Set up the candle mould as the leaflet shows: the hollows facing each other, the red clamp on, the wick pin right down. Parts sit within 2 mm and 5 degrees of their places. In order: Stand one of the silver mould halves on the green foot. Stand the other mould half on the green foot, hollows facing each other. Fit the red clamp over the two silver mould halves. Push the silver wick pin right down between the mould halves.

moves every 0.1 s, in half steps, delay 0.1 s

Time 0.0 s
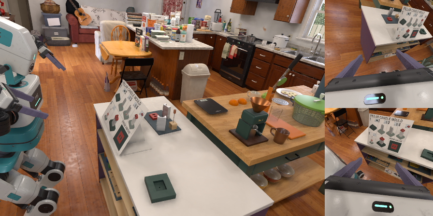C528 R381621452543564563573516434128e317635375 L335638622573567484519458411128e242652612

hold
R500496500 L500498500
R500488500e500488500 L500488500e500488500
R500478500e500478500 L500478500e500476500
R500468500e500468500 L500468500e500468500
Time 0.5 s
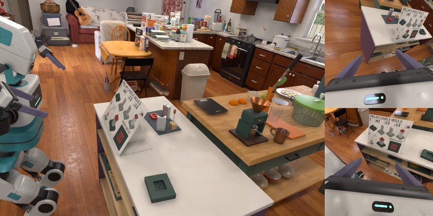C528 R381619452543564563573516434128e317634375 L335636622573567484519458411128e242650612

R500458500e502460499 L500458500e501460502
R500450500e504452500 L500448500e502452504
R500452500e504454500 L500452500e502454504
R500460500e500460500 L500462500e500462500
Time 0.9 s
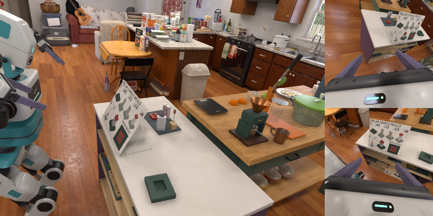C528 R381610452543564563573516434128e317625375 L334626622573567484519459411128e242642613

R500462500e498462501 L500462500e499462498
R500464500e500464500 L500462500e500464500
R500462500e502462499 L500462500e500462500
R501460502e500458500 L500460500e500460500
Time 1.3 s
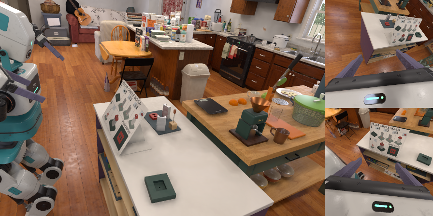C528 R381601452543564563573516434128e318616375 L334618622573567484519458411128e243633613

R500458500e500458500 L500458500e500458500
R500458500e500458500 L500458500e500458500
R500458500e500458500 L500458500e500458500
R500458500e500458500 L500458500e500458500
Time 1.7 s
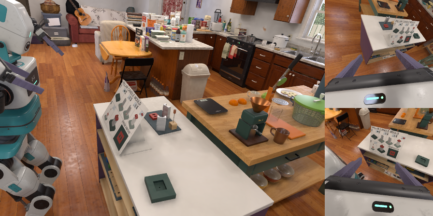C528 R381592452543564563573516434128e318607375 L334609622573567484519459411128e243624613

R500460500e498460501 L500460500e499460498
R500462500e500462500 L500462500e500462500
R500460500e500462500 L500462500e500462500
R500464500e500464500 L500464500e500464500
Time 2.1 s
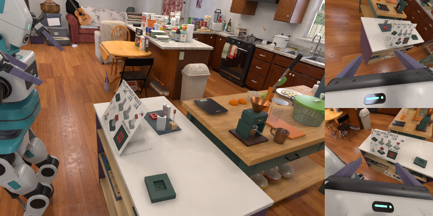C528 R381583452543564563573516434128e318598375 L334600622573567484519459411128e243615613

R500466500e498466501 L500466500e499466498
R500470500e500468500 L500468500e500468500
R500470500e497468499 L500468500e499468498
R500472500e496470500 L500474500e497468495
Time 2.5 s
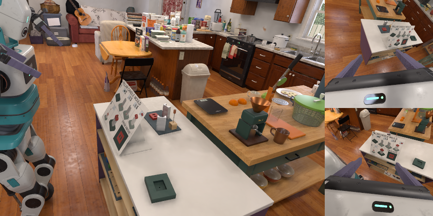C528 R381576452543564563573516434128e317591375 L334593622573567484519458411128e243607613

R500482500e496480500 L500484500e497480495
hold
R500498500 L500498500
hold
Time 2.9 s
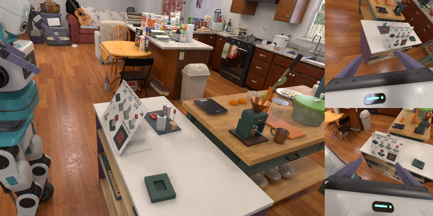C528 R381573452543564563573516434128e317586375 L334590622573567484519458411128e242603612

hold
hold
B501500497
B503500490
B507500481
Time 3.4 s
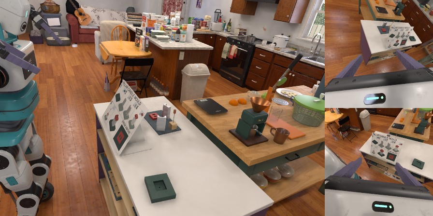C528 R381573452544564563573516433128e316586375 L335590621573567484518458411128e243603612

B511500472
L504500500 B514499462
B517499453
R499500498 B520499446
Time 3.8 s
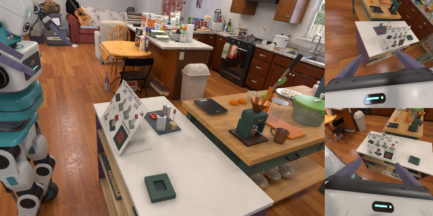C528 R380573446550564558566516426128e310586375 L352590619571567477510458410128e256603618

B522499440
L502500499 B524499434
B526498428
B528498424
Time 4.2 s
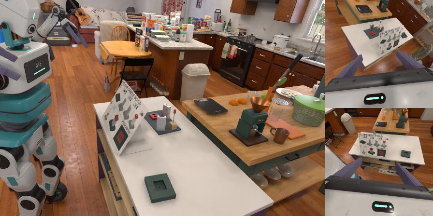C528 R377573434560564548551516415128e296586378 L382590610565567464492458409128e286603627

B529498422
R499500498 B529498420
B529498420
B529498420
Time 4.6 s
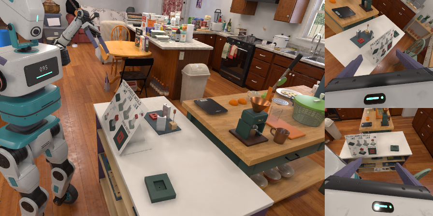C528 R371573421570564532529516406128e278586386 L418590590555567449471458414128e328603630

B529498422
B527498426
B525498430
B524498435
